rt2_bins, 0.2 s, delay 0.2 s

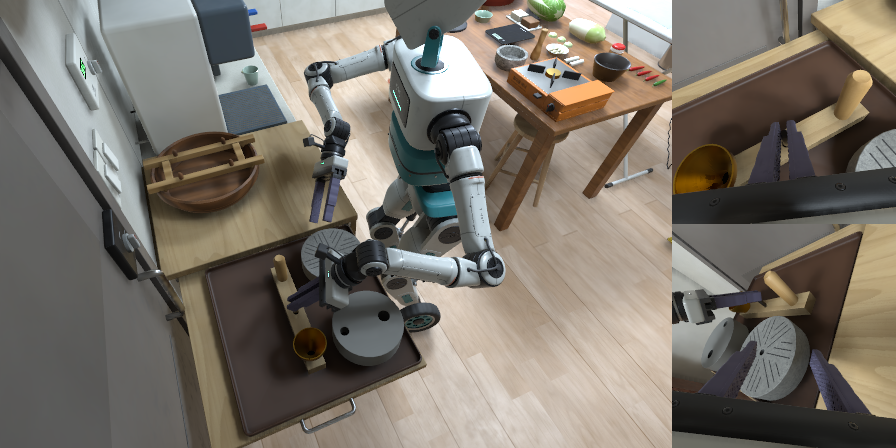R 406 262 71, 29 80 -52, 38 -60 -71, 78. L 500 502 48, 69 -8 -72, -11 -99 0, 10. Base. Camera 460 989 938, -8 -63 -78, -99 14 0

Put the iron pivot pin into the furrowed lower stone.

0 128 128 128 128 128 128 100 107 103 138 128 128 106 254 128 128 128
